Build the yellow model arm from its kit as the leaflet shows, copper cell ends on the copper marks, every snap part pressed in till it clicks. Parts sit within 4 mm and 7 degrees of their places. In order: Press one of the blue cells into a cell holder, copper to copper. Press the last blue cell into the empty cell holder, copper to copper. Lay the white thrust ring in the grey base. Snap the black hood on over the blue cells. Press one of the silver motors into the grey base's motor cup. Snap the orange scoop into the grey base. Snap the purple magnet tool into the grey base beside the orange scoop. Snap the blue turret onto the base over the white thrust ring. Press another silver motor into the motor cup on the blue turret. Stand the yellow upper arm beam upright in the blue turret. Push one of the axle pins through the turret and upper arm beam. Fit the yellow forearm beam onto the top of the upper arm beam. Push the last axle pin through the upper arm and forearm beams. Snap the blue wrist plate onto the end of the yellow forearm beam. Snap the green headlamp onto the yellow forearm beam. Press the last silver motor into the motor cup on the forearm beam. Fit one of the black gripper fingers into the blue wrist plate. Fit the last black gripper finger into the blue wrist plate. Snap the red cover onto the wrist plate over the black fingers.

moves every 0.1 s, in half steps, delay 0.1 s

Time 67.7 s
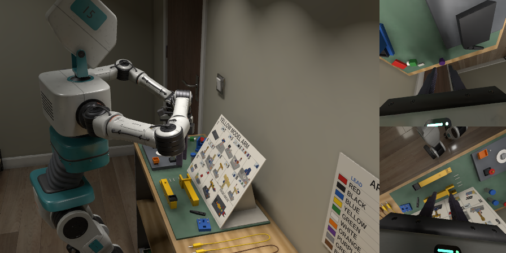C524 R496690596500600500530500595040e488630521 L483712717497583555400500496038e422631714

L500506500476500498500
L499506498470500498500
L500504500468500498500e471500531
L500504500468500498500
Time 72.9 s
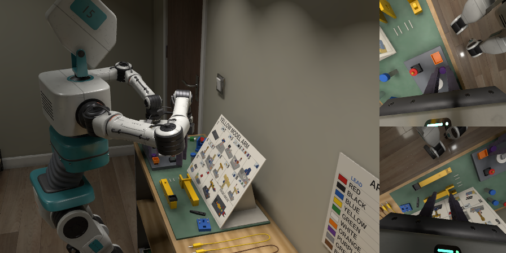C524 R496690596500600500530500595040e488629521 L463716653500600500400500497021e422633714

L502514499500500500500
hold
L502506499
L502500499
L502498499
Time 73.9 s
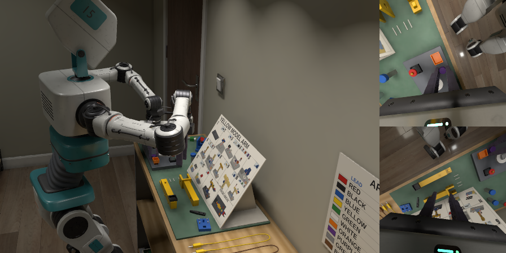C524 R496690596500600500530500595040e488629521 L463717653499600500400499497021e422634713

hold
R502496512500504500518 L498488501
R507488532502514499500 L498466501
R515478556506528498500 L496444512500494500500
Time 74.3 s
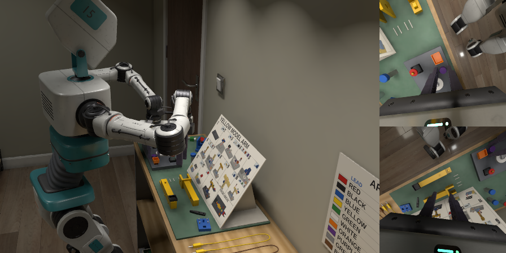C524 R496689598500600501533500594041e489629524 L463714653500600500400500497030e422632714

R519474580508538497500 L488426534500484500500
R522476594510542499500e530478570 L482420553500478500500e459452540
R521480598512544498500e527478571 L479426567500478500500e449452543
R523484598511546501500e523484572 L478432571500478500500
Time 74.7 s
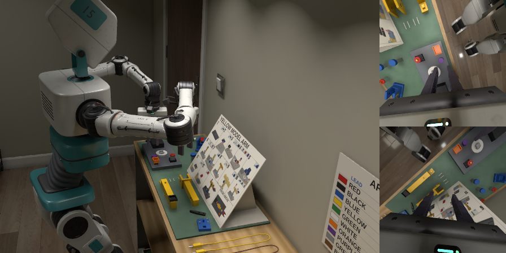C524 R501684615502600506558494581058e496624539 L461698661501600500401501485030e414622722

R524488600511544502500 L477434574501478502500
R525492602513544502500 L474438577501478502500
R525494602513544500500 L474438577501478502500
R524498600513544502500 L474440579501478502500
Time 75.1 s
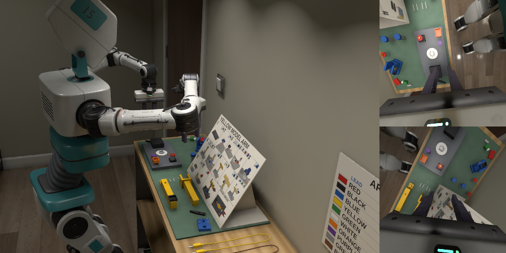C524 R506681638504599513583489555058e500622556 L456684678501600500405501468030e400616731

R524504600514544504500 L475442581500478500500
R524510600514544504500 L474442579500476500500
R525514602514544504500 L476442578501478502500
R526522599515544506500 L478448571501480502500e453482512
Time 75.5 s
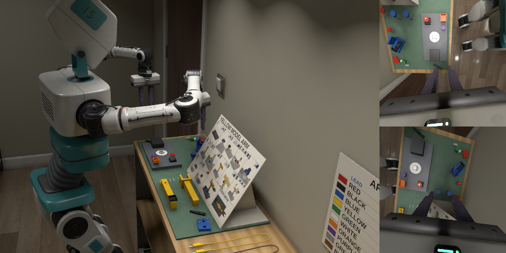C524 R511682657506598519595489528058e500623569 L451672693501600500411501454030e389614736

R526530595515544506500 L481456562501482502500e460482507
R524538589515542506500 L485466548503486501500
R523546585515542507500 L489478529501492502500
R518554570513538508500 L495488516500496500500
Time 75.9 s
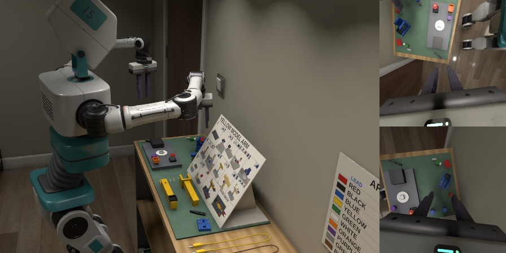C524 R517689680509596527599494490058e497629590 L446662708500600500419500442030e379611738

R513556549511532507500 L498496507
R509550526510522503500
R506538511506510500500
R504522501
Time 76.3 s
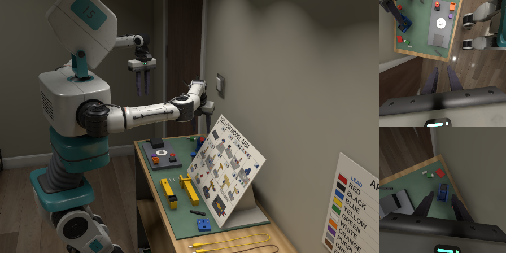C524 R519699690510594532595500470058e495634595 L446661709500600500419500441030e379611739

hold
R499502498500500500500
hold
hold
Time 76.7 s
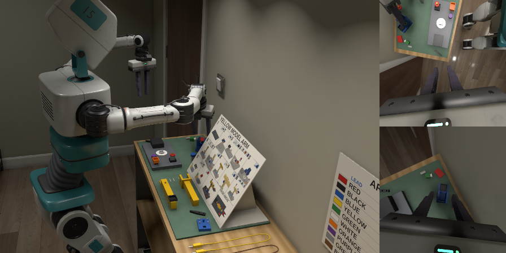C524 R519702690511594532595500469058e496635595 L446661709500600500419500441030e379611739

hold
R500512500
R502526499
R503538501
R501544502
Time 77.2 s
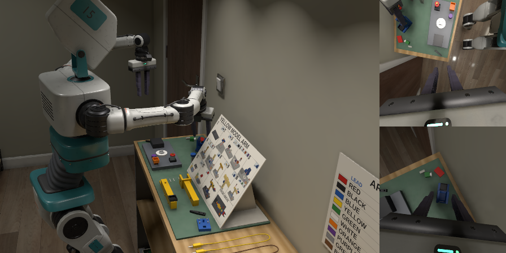C524 R520707690511594532595500469058e495638595 L446661709500600500419500441030e379611739

R498538501
R500524500
hold
R500502500
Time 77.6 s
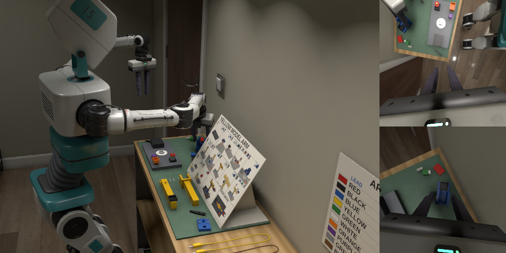C524 R520713690511594532595500469058e495641595 L446661709500600500419500441030e379611739

R500500500500500500472
hold
hold
hold
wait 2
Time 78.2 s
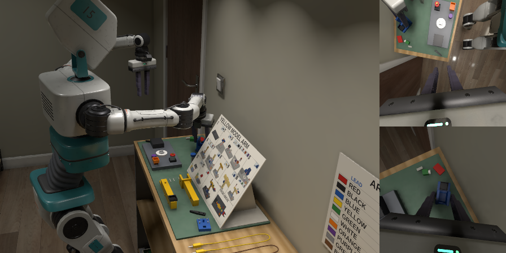C524 R520713690511594532595500469042e495641595 L446661709500600500419500441030e379611739

R500494500
R496474499500498500500
R488452496500492500500
R459442480498482501500e513462470
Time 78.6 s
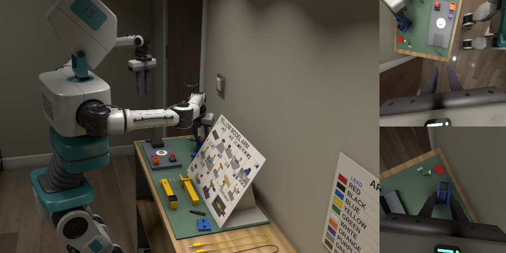C524 R519709690510594533595500470042e496638594 L446661709500600500419500441030e379611739

R431442465498472501500
R413454456498468501500
R405466452496468501500 L500500500
R401474452497468503500
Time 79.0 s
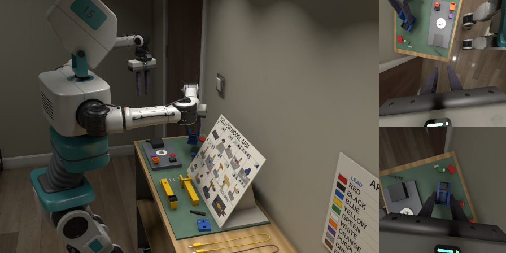C524 R503698682504594533600499490042e499631584 L446661709500600500419500441030e379611739

R399480452499466503500
R401488452501466502500
R403500453501468502500
R419518460501472502500
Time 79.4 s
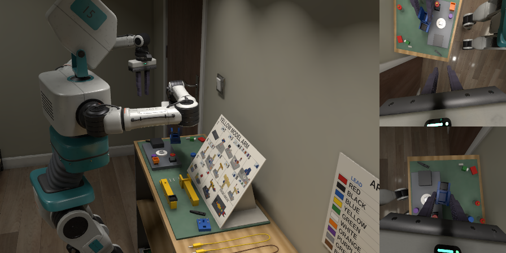C524 R482694672496594533599499515042e501631575 L446661709500600500419500441030e379611739

R439532470501478502500e503512484
R467534484499486503500
R490528495
R498516501
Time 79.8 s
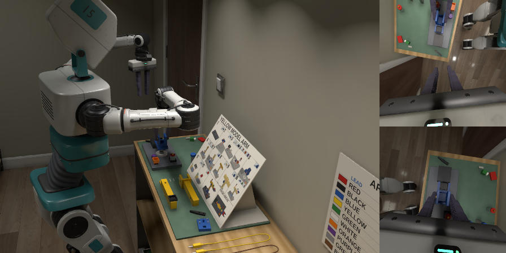C524 R471700667491594533596499528042e501632574 L446660709500600500419500441030e379610739

R500504500
hold
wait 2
R500502500
R500506500502498499500
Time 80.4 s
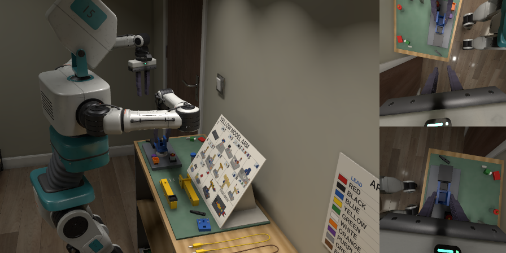C524 R471702667490594532596500529042e501634574 L446661709500600500419500441030e379610739

R500508500
R502510499
R500510500
R500510500
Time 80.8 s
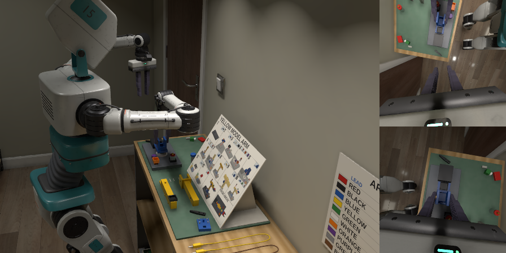C524 R471704667490594533596500529042e501635574 L446661709500600500419500441030e379610739

R500508500
R500508500
R501508502
R501508502
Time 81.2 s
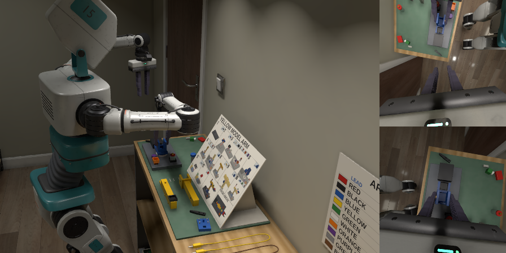C524 R471706667490594533596500529042e501636574 L446661709500600500419500441030e379610739

R500510500
hold
R500506500
R501500502
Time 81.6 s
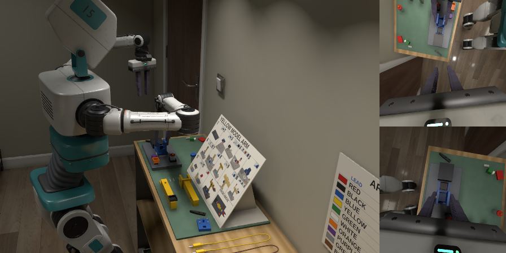C524 R471706667490594533596500529042e501636574 L446661709500600500419500441030e379610739

R501498502
hold
hold
R501498502500500500515
R501498502500500500508
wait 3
